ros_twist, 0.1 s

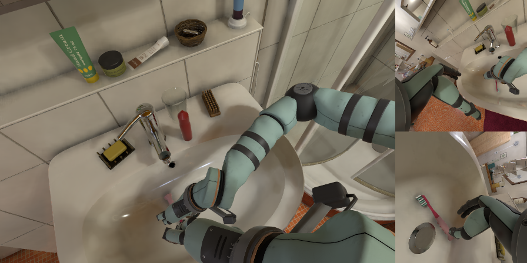R 609 -56 75, 29 -21 -93, 66 75 3, 35, tips 13 16 104, 18 63 105, 3 64 105. L 477 16 363, 0 0 -100, -100 0 0, 81, tips 13 10 103, 18 -89 104, 3 -90 105. Camera 461 45 701, 24 -48 -84, -94 -33 -7

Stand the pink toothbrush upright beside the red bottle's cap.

right_twist: {linear: {x: 0.007, y: 0.001, z: 0.000}, angular: {x: -0.05, y: -0.01, z: 0.06}}
right_gripper: {position: 0.035}
right_thumb: {thumb_x: 0.000, thumb_y: 0.000, thumb_z: 0.000}
right_index: {index_x: 0.000, index_y: 0.000, index_z: 0.000}
right_middle: {middle_x: 0.000, middle_y: 0.000, middle_z: 0.000}
left_twist: {linear: {x: 0.000, y: 0.000, z: 0.000}, angular: {x: 0.00, y: 0.00, z: 0.00}}
left_gripper: {position: 0.081}
left_thumb: {thumb_x: 0.000, thumb_y: 0.000, thumb_z: 0.000}
left_index: {index_x: 0.000, index_y: 0.000, index_z: 0.000}
left_middle: {middle_x: 0.000, middle_y: 0.000, middle_z: 0.000}
